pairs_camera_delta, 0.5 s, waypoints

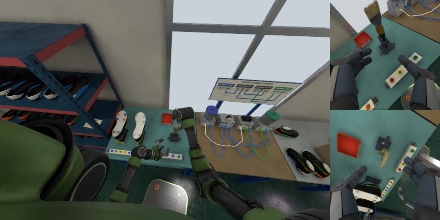R 91 106 844, 0 61 79, 38 73 -56, 82, tips 0 -50 145, 12 49 147, -12 49 146. L -1 263 823, 48 -18 86, 62 76 -19, 59, tips 0 39 146, 12 -37 146, -12 -37 146. Base. Camera 1023, 0 -61 -79

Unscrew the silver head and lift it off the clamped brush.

R: position x=-3 y=+31 z=+42 rotation rx=+0.1 ry=+0.0 rz=+0.0 grip=-32 thumb thumb_x=+0 thumb_y=+16 thumb_z=+0 index index_x=+0 index_y=-15 index_z=+0 middle middle_x=+0 middle_y=-15 middle_z=+0 | L: position x=+0 y=+0 z=+0 rotation rx=+0.1 ry=+0.0 rz=+0.0 grip=+1 thumb thumb_x=+0 thumb_y=+1 thumb_z=+0 index index_x=+0 index_y=+0 index_z=+0 middle middle_x=+0 middle_y=+0 middle_z=+0 | base forward=+0 left=+0 turn_left=+0.0
